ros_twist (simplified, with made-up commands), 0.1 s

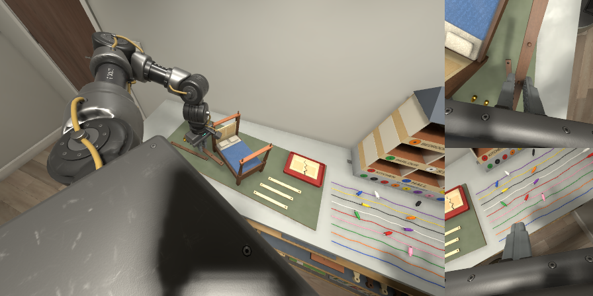R 488 -321 1095, 57 6 -82, 9 -100 -1, 0. L 337 427 960, 1 0 -100, -100 -6 -1, 15. Base. Head 46 53. Camera 102 53 1533, 42 43 -80, 72 -69 0

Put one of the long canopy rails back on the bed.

right_twist: {linear: {x: 0.000, y: 0.000, z: 0.000}, angular: {x: 0.00, y: 0.00, z: 0.00}}
right_gripper: {position: 0.000}
left_twist: {linear: {x: 0.065, y: -0.079, z: 0.213}, angular: {x: -0.01, y: -0.02, z: -0.42}}
left_gripper: {position: 0.000}
cmd_vel: {linear: {x: 0.000, y: 0.000}, angular: {z: 0.00}}
head: {pan: 0.00, tilt: 0.00}
